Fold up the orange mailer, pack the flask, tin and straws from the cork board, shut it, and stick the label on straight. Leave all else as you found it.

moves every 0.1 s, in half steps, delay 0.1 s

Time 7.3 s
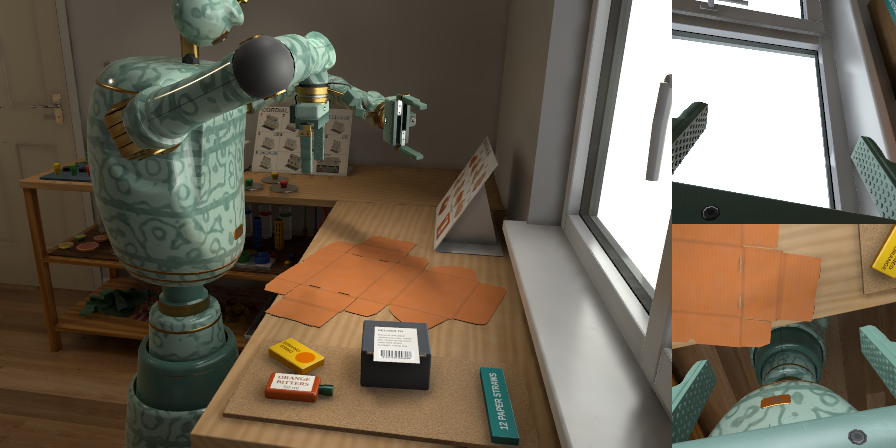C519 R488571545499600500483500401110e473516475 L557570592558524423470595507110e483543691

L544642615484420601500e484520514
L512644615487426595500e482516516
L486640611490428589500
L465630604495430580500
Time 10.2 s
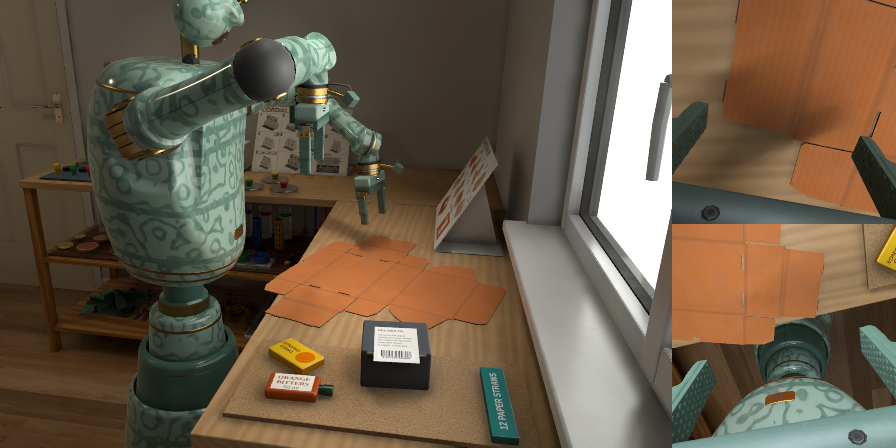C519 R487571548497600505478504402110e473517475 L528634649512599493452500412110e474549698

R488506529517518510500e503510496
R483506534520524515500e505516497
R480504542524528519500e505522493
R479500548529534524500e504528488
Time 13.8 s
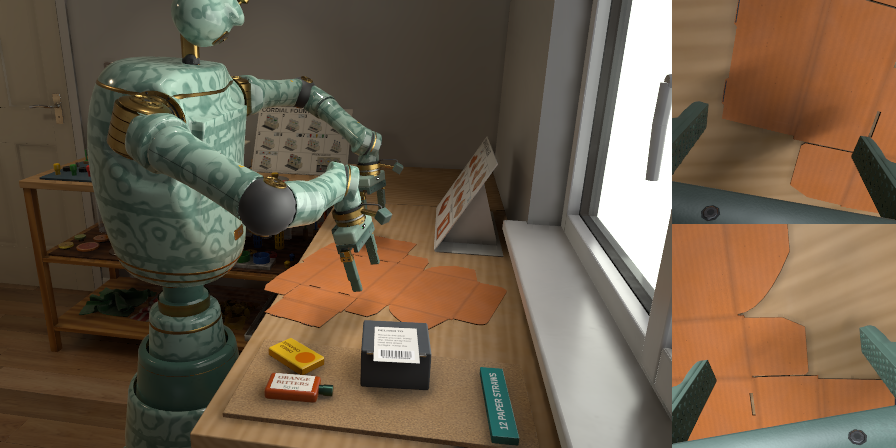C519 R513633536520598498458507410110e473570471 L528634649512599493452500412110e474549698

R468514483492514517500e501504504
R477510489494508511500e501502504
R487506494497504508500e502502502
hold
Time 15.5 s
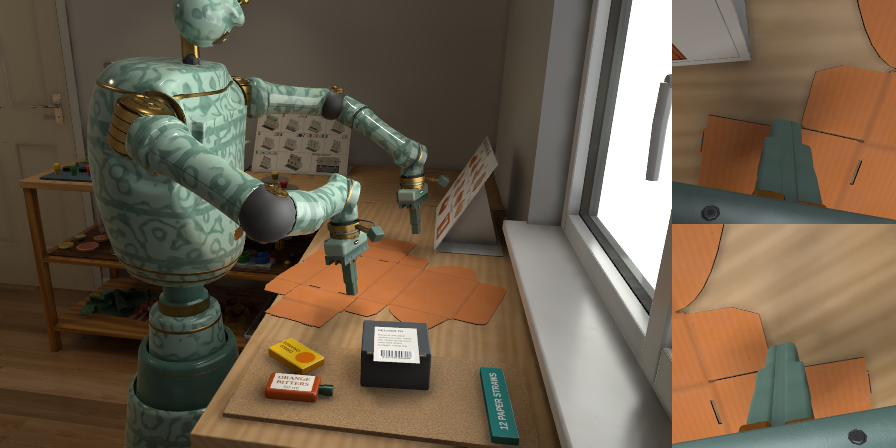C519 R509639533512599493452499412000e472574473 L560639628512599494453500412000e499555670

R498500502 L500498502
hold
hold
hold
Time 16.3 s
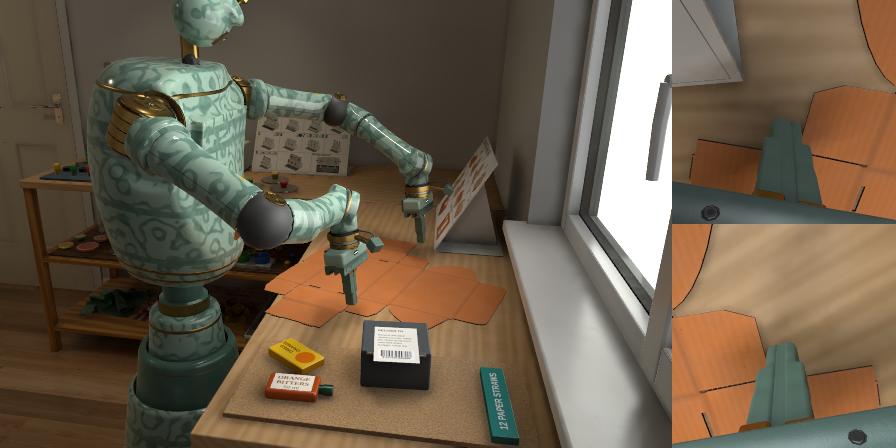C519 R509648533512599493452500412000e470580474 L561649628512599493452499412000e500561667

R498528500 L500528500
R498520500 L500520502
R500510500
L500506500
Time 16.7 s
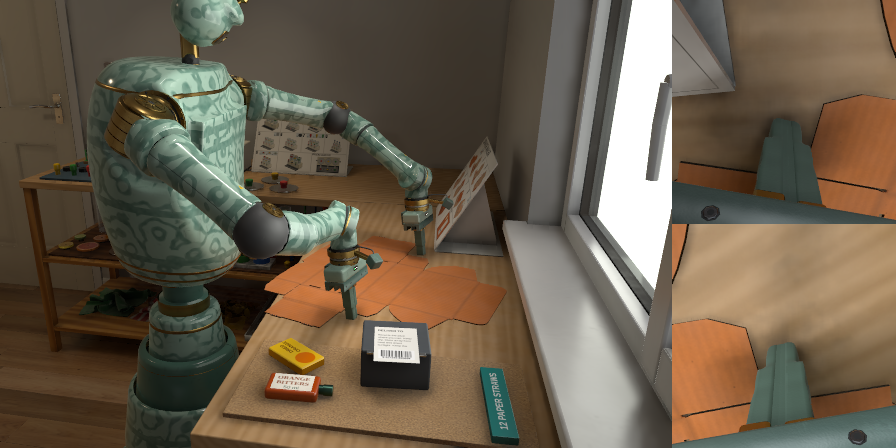C519 R509653533513599493452500412000e470582475 L561654628513599493452500412000e500563665

hold
hold
R503510506 L495506493
R508506515 L492504485
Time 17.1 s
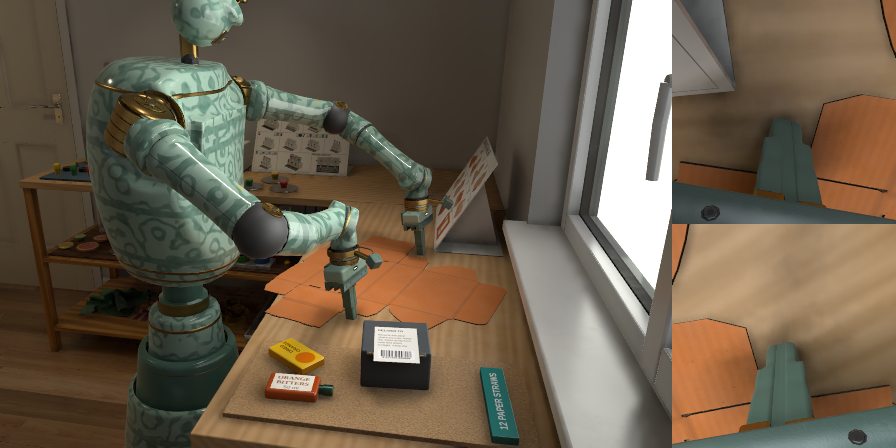C519 R509653533512599493452499412000e470582476 L560654628513599493452500412000e500563665

R511504522 L489504478
R513502522 L489502478
R510502516 L492502485
hold
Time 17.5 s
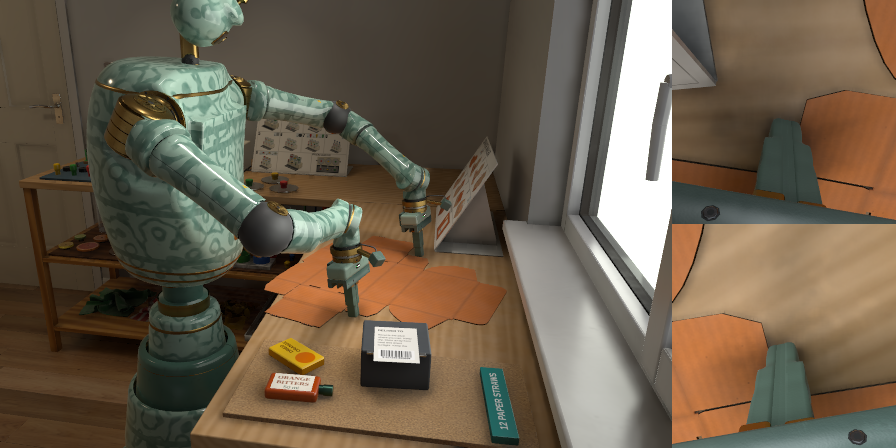C519 R511653536511599492452499412000e471582478 L559654625513599493452500412000e501563665

R510496503 L497496494500498502500
R516492500502496498500 L495492493500496502500
R529492494502490498500 L495492493498492502500
R540492487502486498500 L491496493498486502500
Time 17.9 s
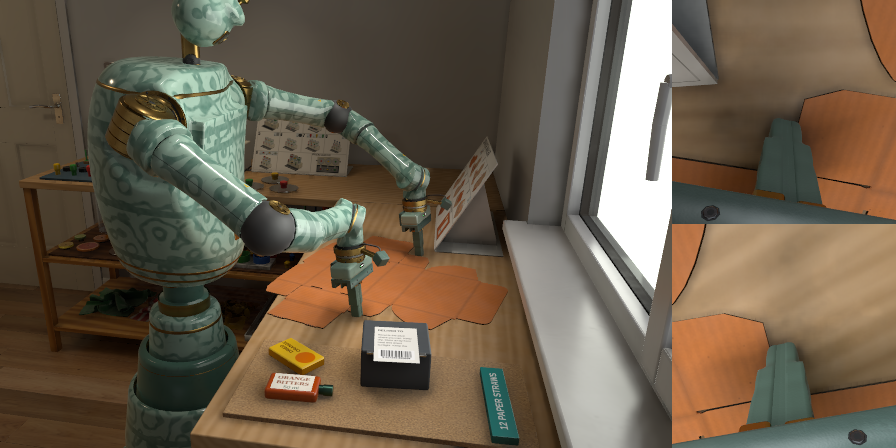C519 R515653534512599493456499410000e472581478 L559653625513599495457501410000e501562665

R547494484502484498500 L491498493498484502500
R549496485502484498500 L491498493498484502500
R551498485502482498500 L491498493498484502500
R548496487502482498500 L489498490498484500500
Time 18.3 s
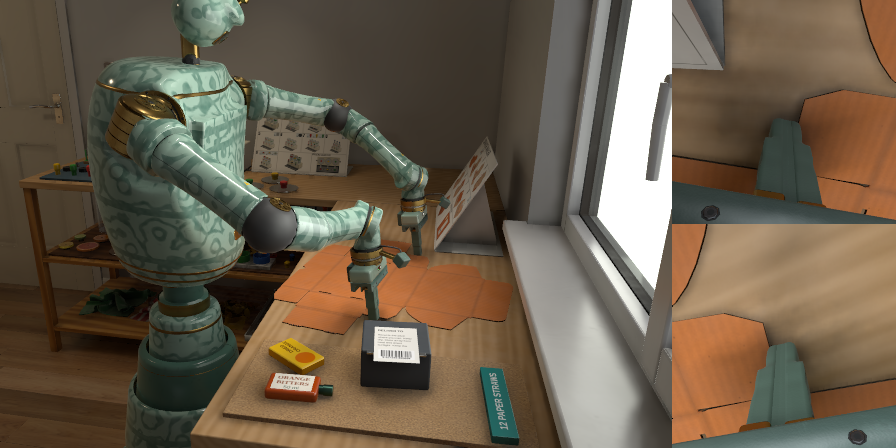C519 R525653530512599495468499405000e473580479 L557653625513599496468501405000e501561666

R548496487502482498500 L487500490498484500500
R548496489502482498500 L487498490498482502500
R544494492502484498500 L489496490498484502500
R535488495502488498500 L491490489498488502500
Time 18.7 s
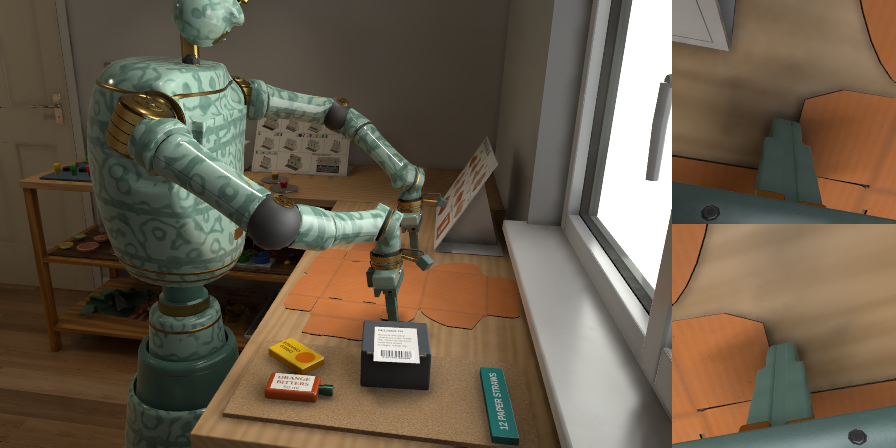C519 R534652526513599496478499402000e475580482 L556653625514599498479501402000e501560666

R522480503502492498500 L493482489
R509474511 L494474487
R502468516 L494470485
R501466518502500498500 L495468481
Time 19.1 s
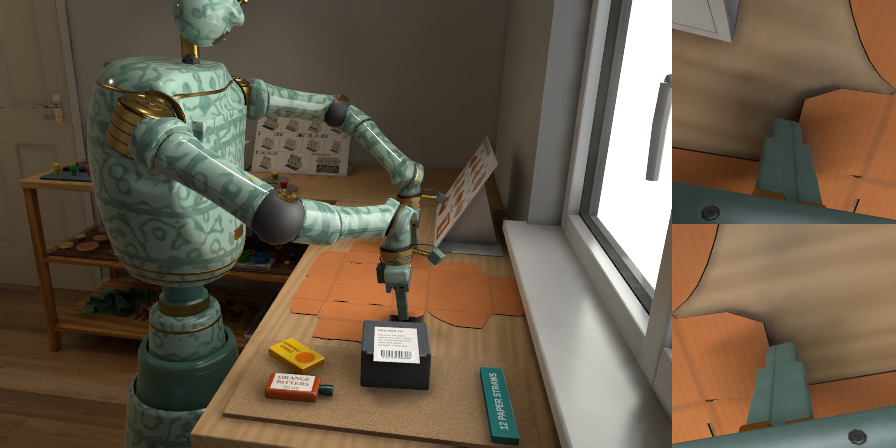C519 R537648527513599496482499402000e476577483 L555648623514599499482501402000e501558667

R503466523 L495466477e504476499
R503470523 L495470477
R499490506 L497492494
R496514487 L502514512
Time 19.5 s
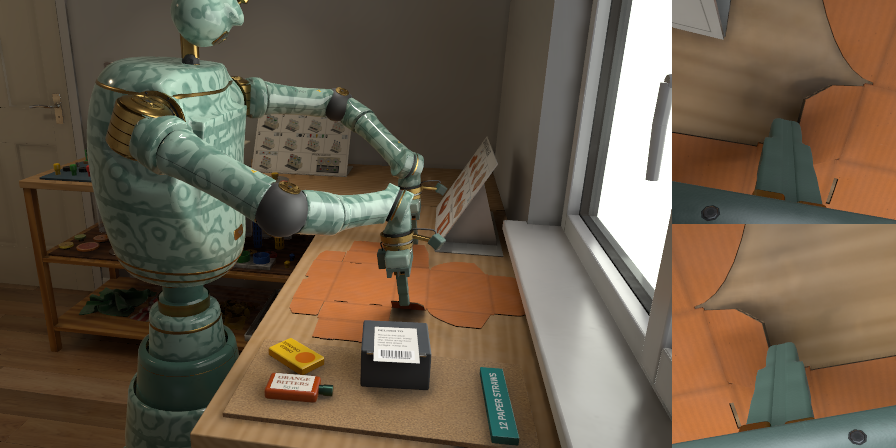C519 R537642529514599497482499402000e477575483 L555643621514599498481501402000e501554667

R495530477 L503530523498498500500
R495532475 L503532525
R495534481 L501534520
R497534490 L501534510
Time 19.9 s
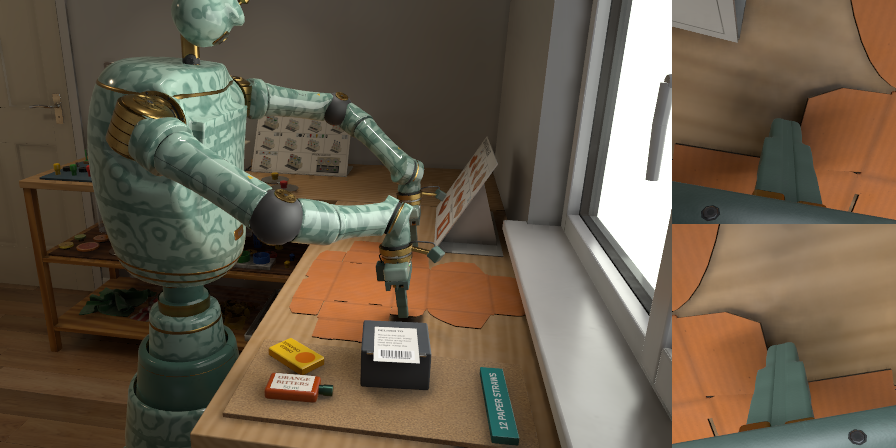C519 R536651524514599497482500402000e475578481 L555651626514599497482500402000e500559668

R501516506504500499500 L499516492496500501500
R503494521510500497500 L495494477490500503500
R503480525521500497500 L494478473479500503500
R502472527529500496500 L494470473471500504500
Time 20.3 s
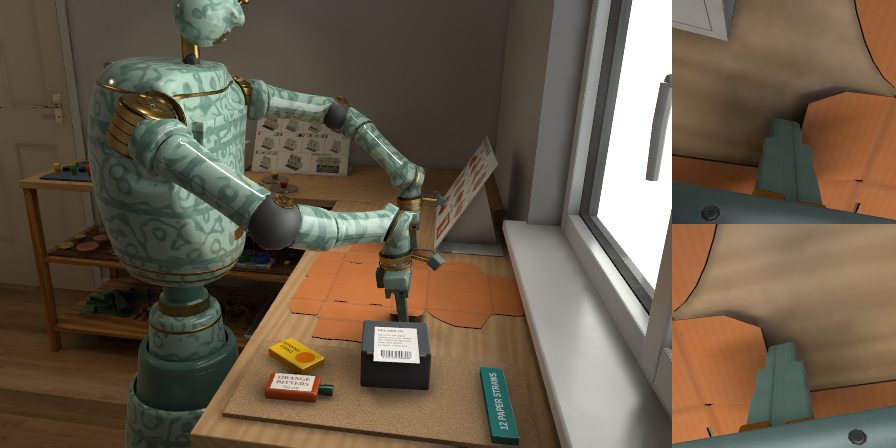C519 R537650527515599505482508402000e474580480 L555651623512599490482492402000e499560669

R505468537529500496500 L493468465471502504500
R506470547523500497500 L492472454479502503500
R506478555506500499500 L489480446496500501500
R509484554488500500500 L491486446510500497500e523478467
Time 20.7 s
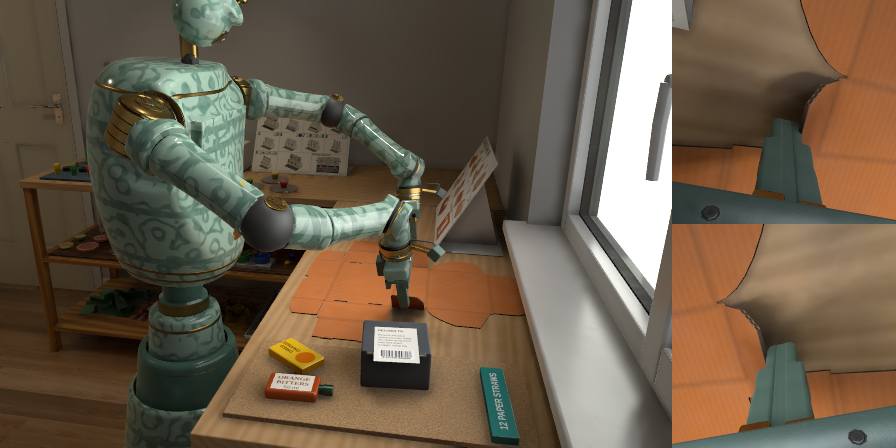C519 R538644535517597518482521404000e474579480 L553645615509597477482479404000e499559670

R509484552477500503500 L491484450521500497500
R509486552475500505500 L489488450525500495500
R509496552479500503500 L489496450521498495500
R507506551484500502500 L491506450517500496500
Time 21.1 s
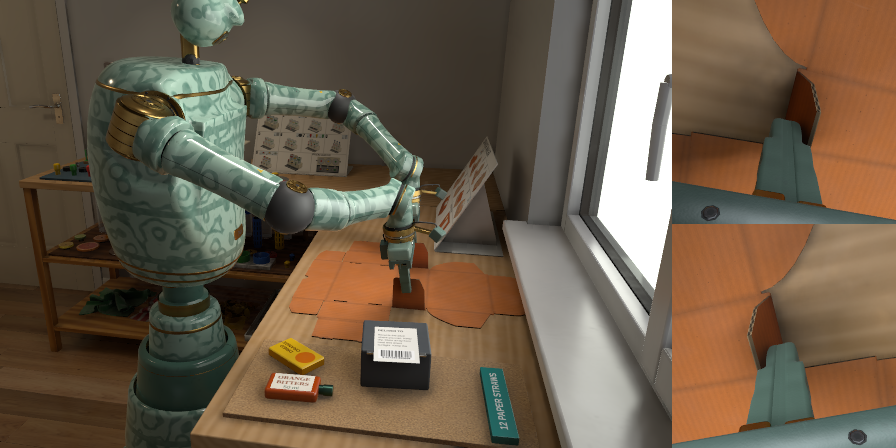C519 R541642546514599502482505402000e481576496 L551642604513599493482495402000e505554659

R506518541490500501500 L492520458510500499500
R503530533 L493532467
R503538521 L495538477
R502538512 L498538488
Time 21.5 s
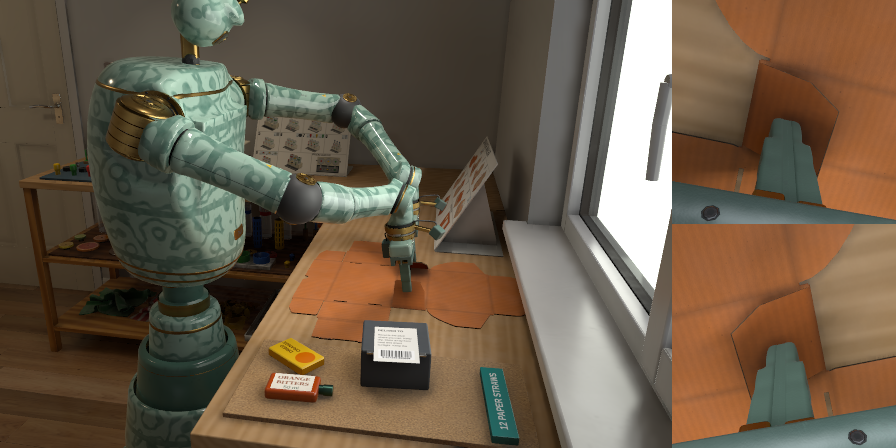C519 R542648554514599498482500402000e483578507 L550649596513599497482500402000e507558650

R499524504 L499524496
R498504500 L498504500
R499476494 L499476508
R498454486e508474469 L502456516
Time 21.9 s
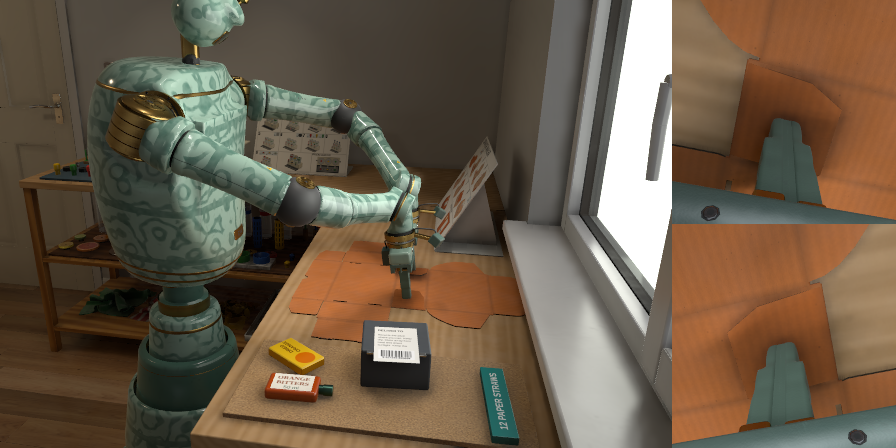C519 R542648553514599498482500402000e482578507 L550648597514599497482500402000e507559650

R494450471 L504450527
R490456458 L505456539
R483462451 L501462551
R470464453500496500500 L492464555
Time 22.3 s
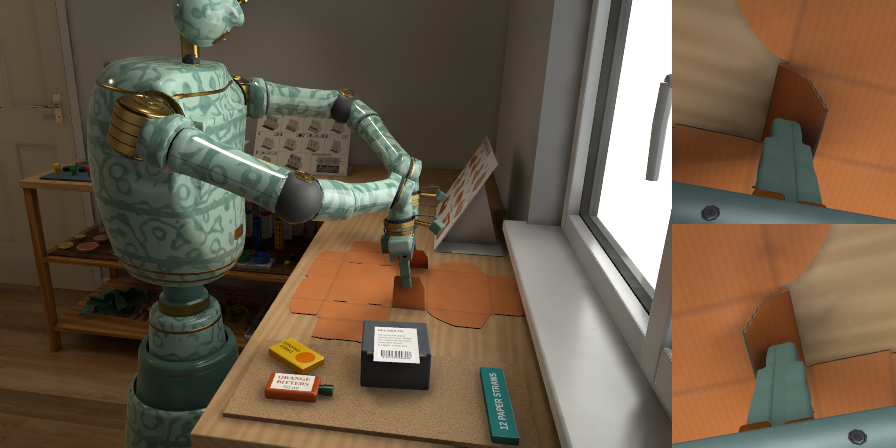C519 R540639546514599498482501402000e482573495 L551640604514599497482500402000e505553659

R444474480500480500500 L466472542500500502500e483472546
R419486513500462500500 L440482524501500506500
R409500542498444500500 L434498497503500510500
R407510560498432500500 L439510473502500512500
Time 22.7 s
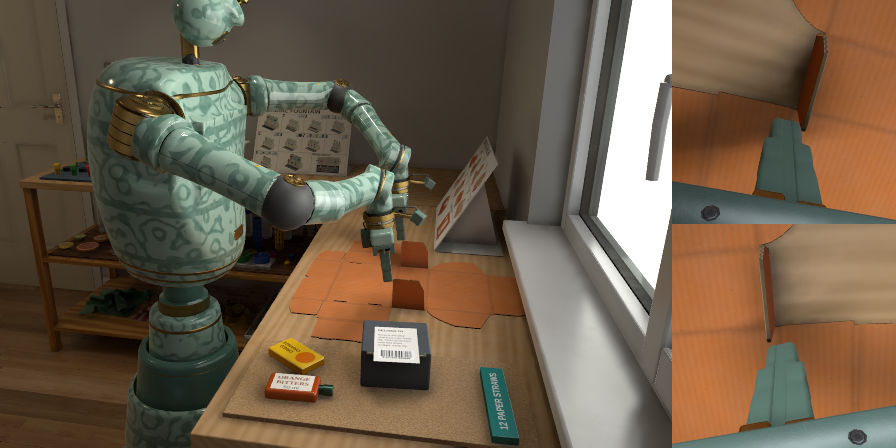C519 R525636547516599502508500400000e479573485 L541636610510599498482499402000e502548667

R404514567500426500500 L456516453503500510500
R404512567500426500500 L474516442503500508500
R404512567500426500500 L483516435501500506500
R404512567500426500500 L487516436501500506500
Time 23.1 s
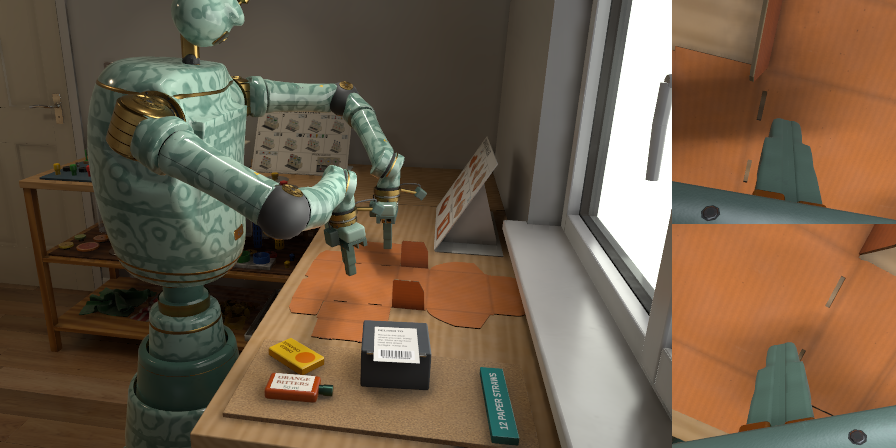C519 R501639564513599511566500424000e478578487 L533640596503600499482500402000e506550657

R404512567500428500500 L488516438501500506500
R406512566500428500500 L490514440499500504500
R404512565500428500500 L493508463500500502500
R411510560502434500500
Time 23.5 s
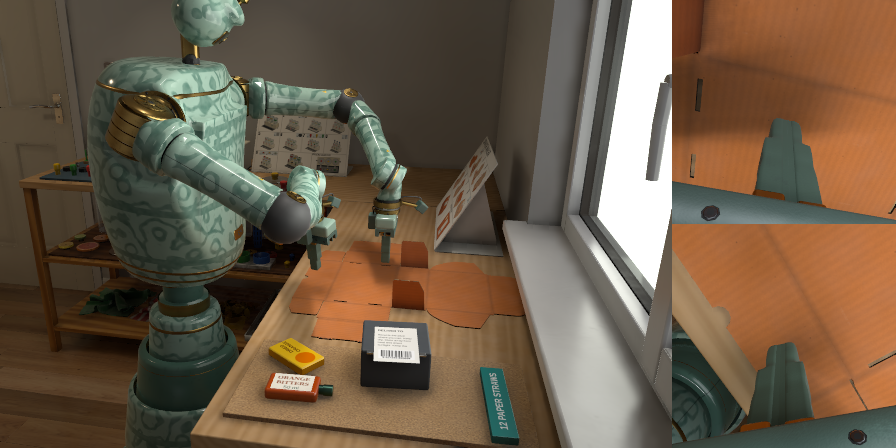C519 R481641578506598516595499470000e478583496 L532643586500600500482500402000e508553646

R444506539502458500500
hold
R498500500
hold
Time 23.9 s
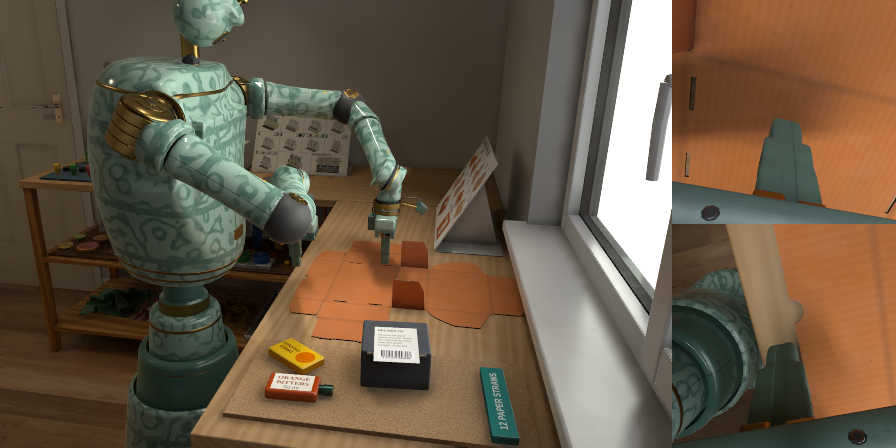C519 R476642581504598518598500482000e478584500 L532643586500600500482500402000e508553646

R500504500 L498504500500500500540
R496530499 L498528498500502500540
R492554497498502502500 L497552495500502500540
R492548497 L496546497500500500540
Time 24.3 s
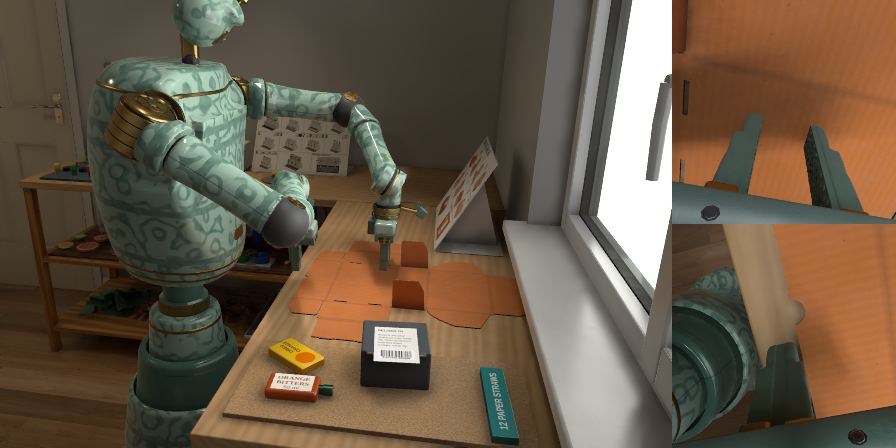C519 R475648581503599517598500481000e476588500 L531649586500600500481500402042e508557644

R496528499500500500500 L498530500500500500540
R498516500 L500520500500500498538
R498514500 L500518500
R500508498 L500512502
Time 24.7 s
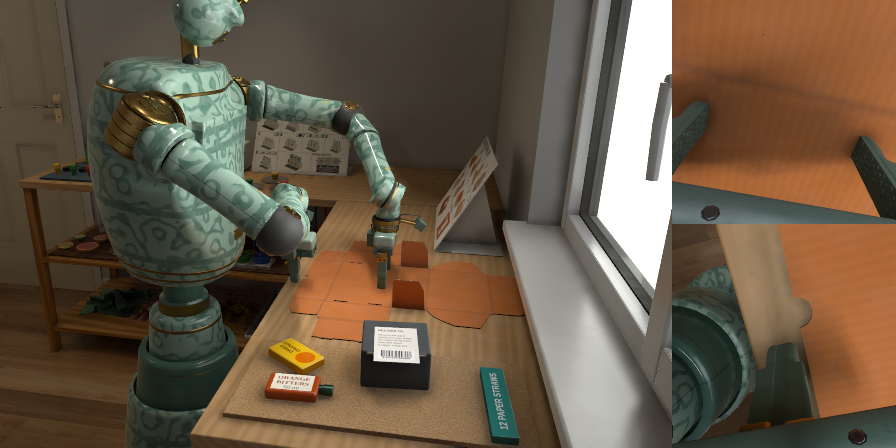C519 R475653581503598517598500481000e474591500 L531653585500600500481500402110e508560643

hold
hold
R504504499 L500518502
R508502499 L500522502
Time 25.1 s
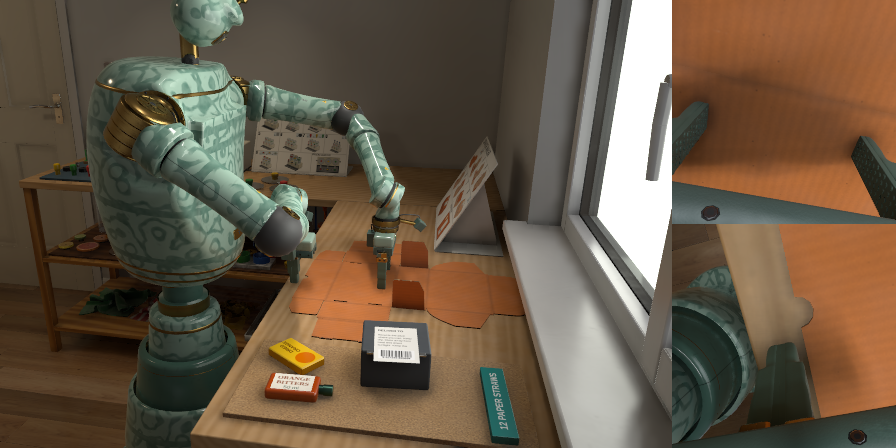C519 R475653581503598517598500481000e474591500 L531653585500600500481500402110e508561643

R514502498 L500524502
R519502497
R521502497
R521502497
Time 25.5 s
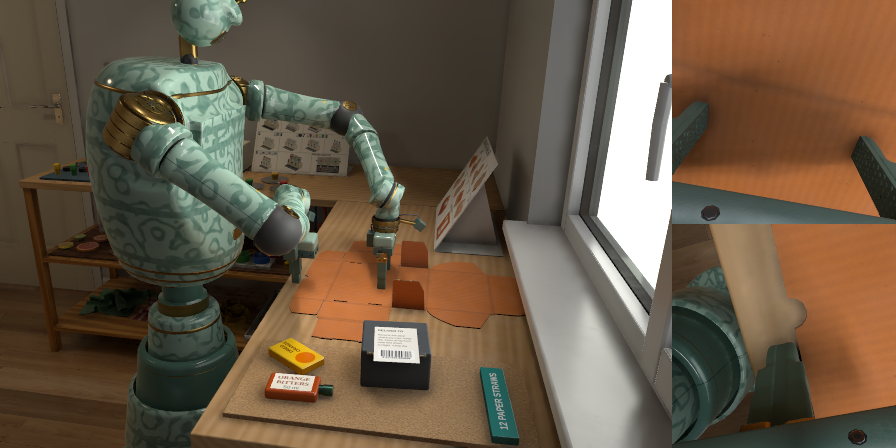C519 R476653580503599517598501481000e474590500 L531653585501600500481500402110e508561643

hold
R514500498
R514496498
R514490498
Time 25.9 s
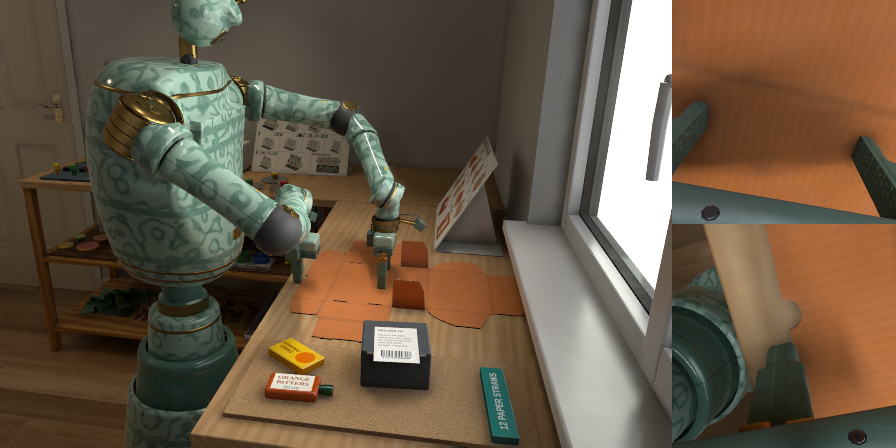C519 R477653580502599517598501481000e475590499 L531653585501600500482500402110e508561643

R516484498
R516480498
R520474499
R520470499
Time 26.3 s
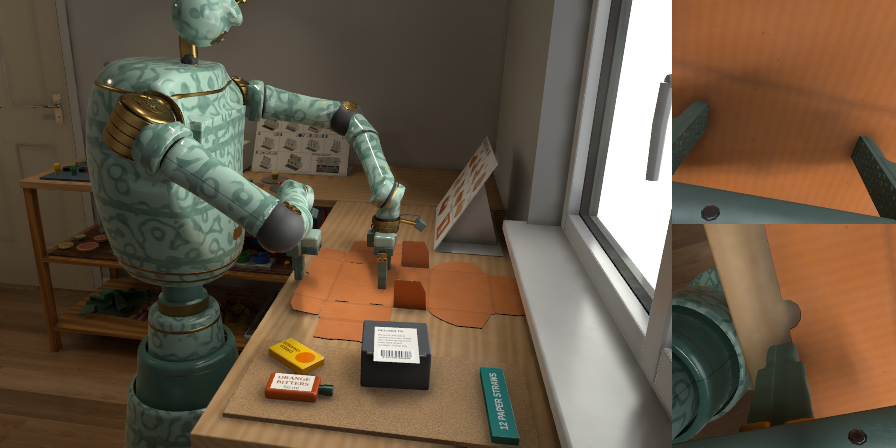C519 R478649580502599517598502481000e476587499 L532653585501600500482500402110e508561643

R522468499e508486497
R527466498
R529466498
R527472498
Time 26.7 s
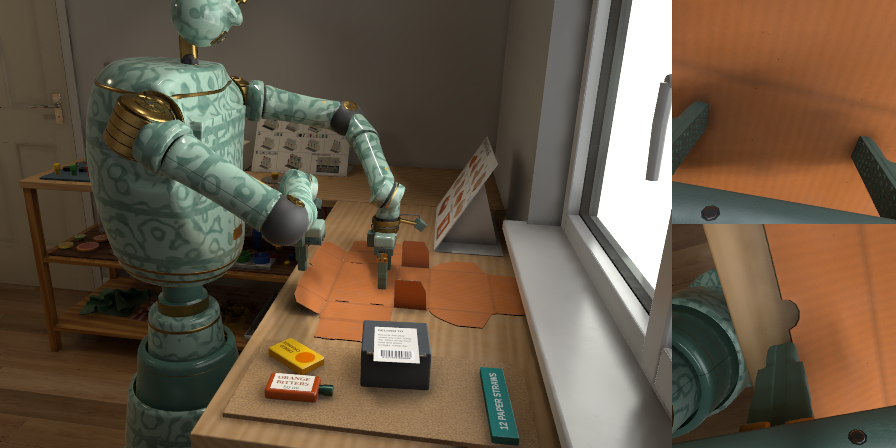C519 R481642579502599517598502481000e478584498 L532653585501600500482500402110e508561643

R508492501
R487516504
R477530507
R475538507
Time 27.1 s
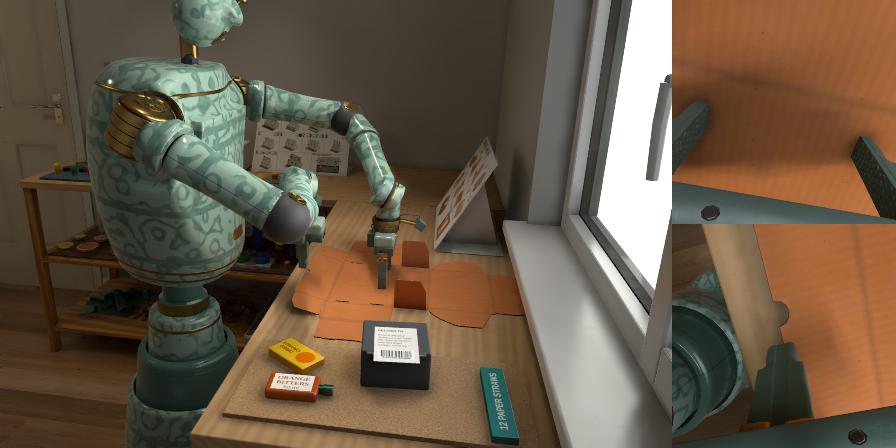C519 R479644580503599517598500481000e477585499 L532653585501600500482500402110e508561643

R481542503
R492540501
R508520499
R525498497502500500500
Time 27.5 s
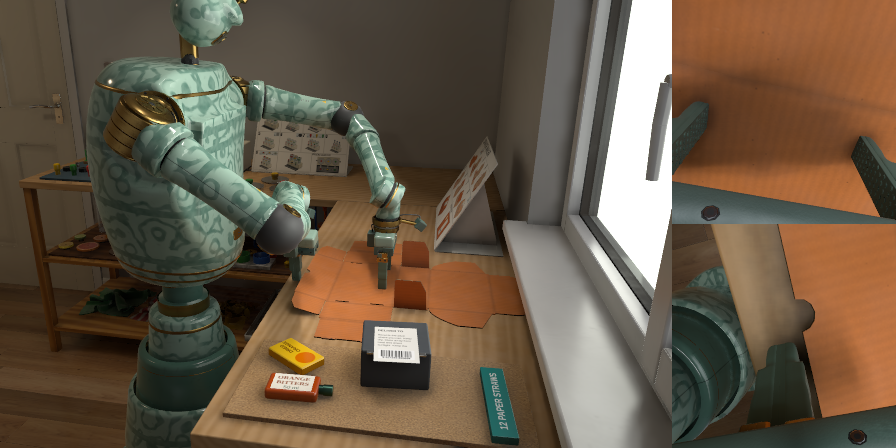C519 R477652580503599517598500481000e475590500 L532653585501600500482500402110e508561643

R525478495506500499500
R521466495510500497500
R527460494515500496500
R531458492521500495500
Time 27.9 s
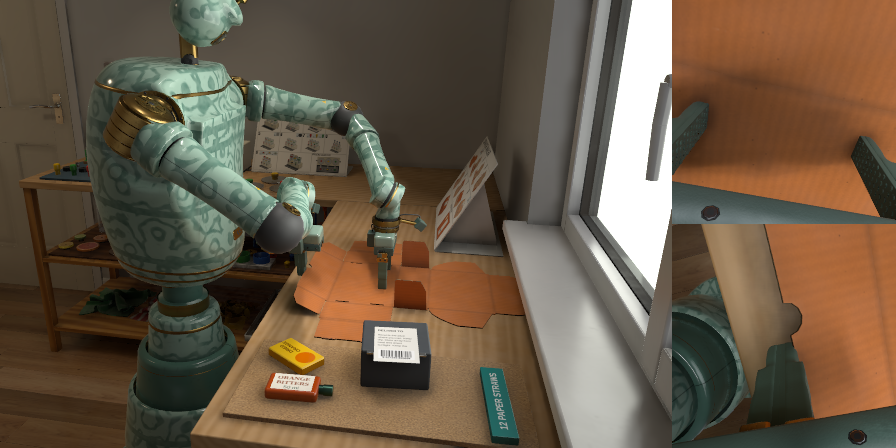C519 R480645580504597524598501482000e475587495 L532653585501600500482500402109e508561643

R540462491527502494500
R546468490529502494500
R553478483527500494500
R559488480521500495500 L495524503500502502500
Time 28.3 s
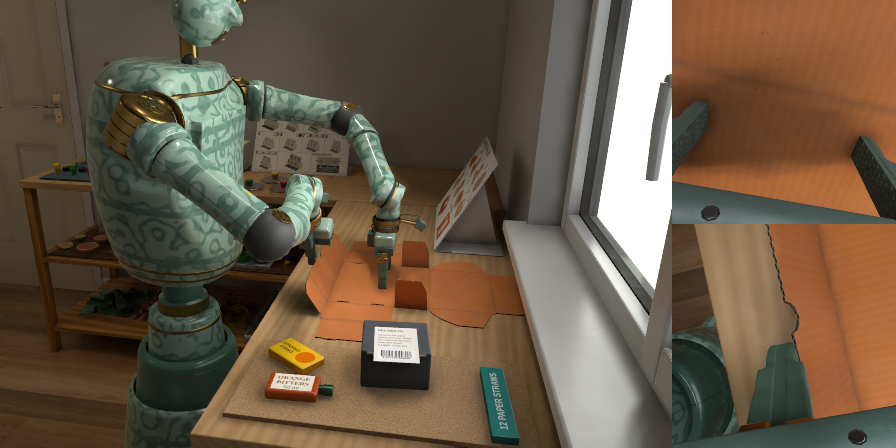C519 R489638578507589544598501482000e471588483 L532653585501600500482500402109e508561643

R564500477510502497500
R564510477504502499500
R556516476
R546524472
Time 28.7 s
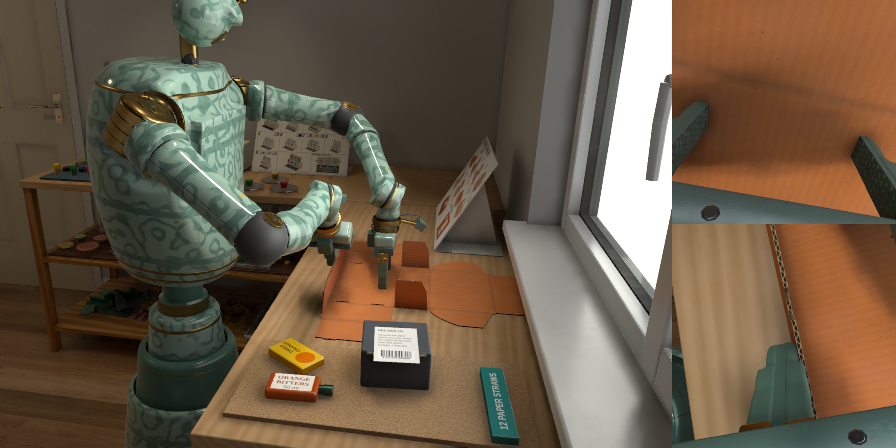C519 R500639574509586550598501482000e469587480 L532653585501600500482500402109e508561643

R539528467
R533528466
R521518477
R510508487
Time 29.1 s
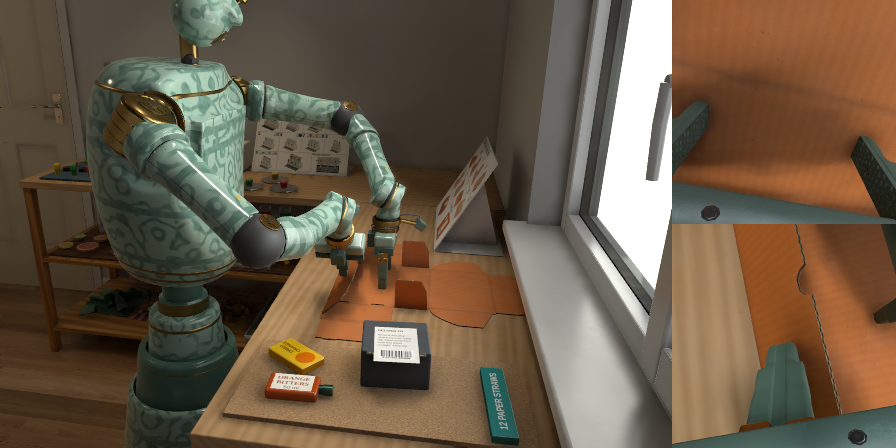C519 R506643570509586551598501482000e468588479 L532653585501600500482500402109e508561643

R495494503
R479480517496504499500
R465464521500508502500
R460456513501512506500
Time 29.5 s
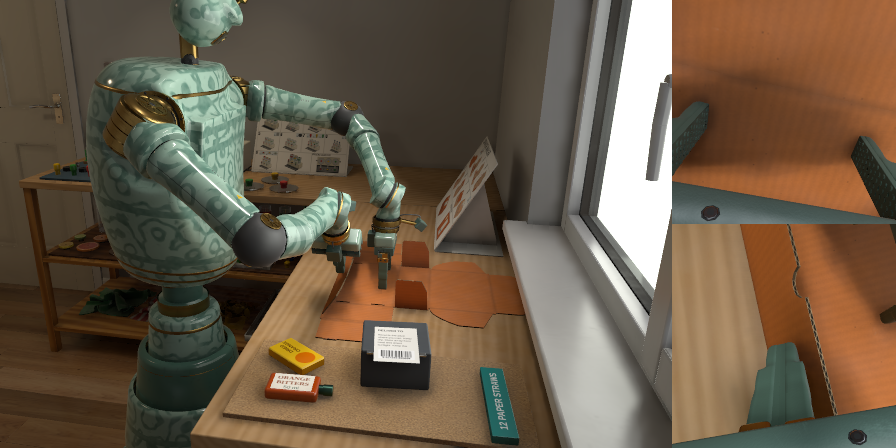C519 R500637573510586549597501478000e469587479 L532653585501600500482500402109e508561643

R456450496501518510500
R454448481502526514500 L495518503
R462462468509540523500 L495492505e501488506
R471478462514556530500 L493462509498498502500e501468522
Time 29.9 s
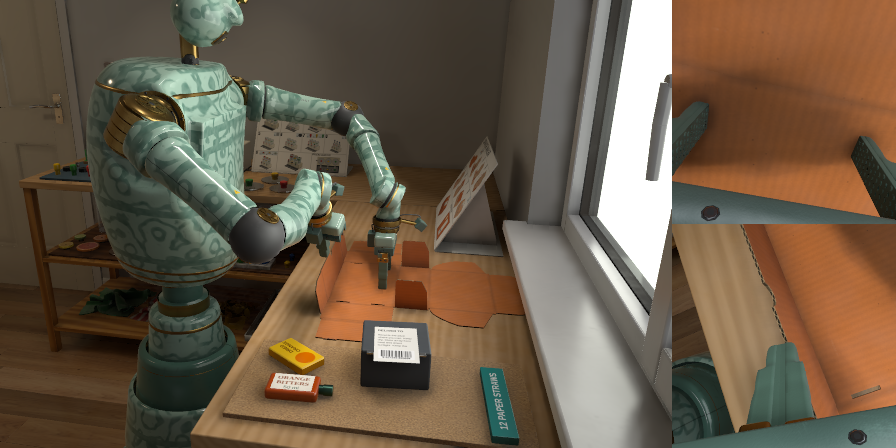C519 R491629568511586551588516455000e467583472 L531652586500600500482500402110e508560643

R478490457517568535500 L488434527488488502500e493456562
R484498453519572537500 L479428550479478503500
R489504452519572537500 L477434565475470505500
R491504452517572537500 L476440573473464506500
